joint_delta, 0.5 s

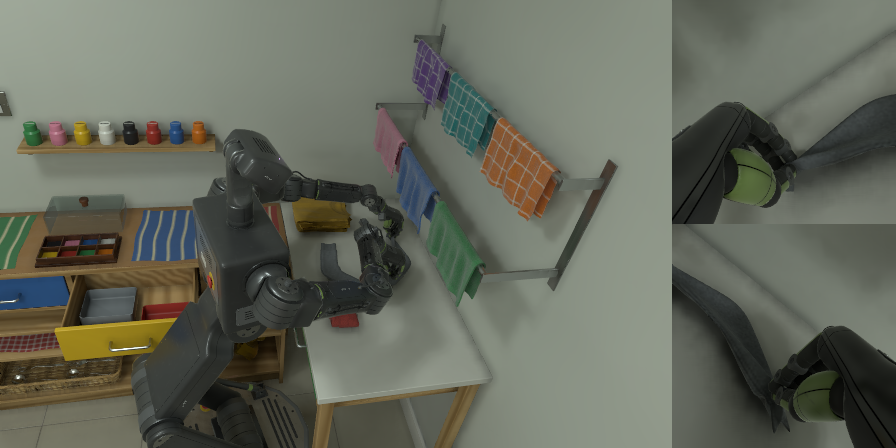R joints 67 -5 -85 63 25 -81 87, 585 74 217, 8 -2 -100, 97 -24 9, 0, tips 14 45 124, 21 51 126, 3 48 126, -13 47 122, -28 49 110. L joints 66 31 -70 52 61 -42 13, 700 258 214, 8 -1 -100, -98 17 -8, 0, tips 15 -44 121, 21 -57 125, 4 -55 123, -13 -52 122, -28 -54 109. Torso joints 427. Base. Camera -252 -944 1383, 40 69 -60, 90 -43 10

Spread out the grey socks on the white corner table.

R508515502546515469508500t504520491i498486494m501493496r500500500l500500500 L497543500581486465541500t502489495i500510496m500501499r500500500l500500500 B500500500
